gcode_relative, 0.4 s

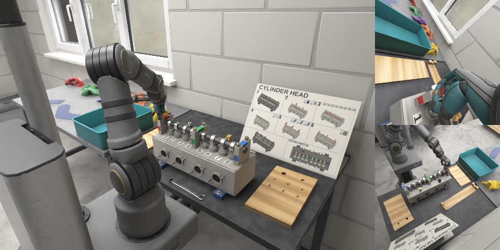R 416 298 975, 1 0 -100, 83 56 1, 2, tips 11 28 91, 16 49 93, 5 37 53. Base. Camera -247 -466 1433, 66 61 -44, 66 -75 -5

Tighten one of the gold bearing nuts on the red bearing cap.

G91 G1 X0.0 Y0.0 Z0.0 A0.0 B0.0 C0.0 S5.1
M100 (thumb) -8.2 -29.5 23.2
M100 (index) -6.8 28.7 27.1
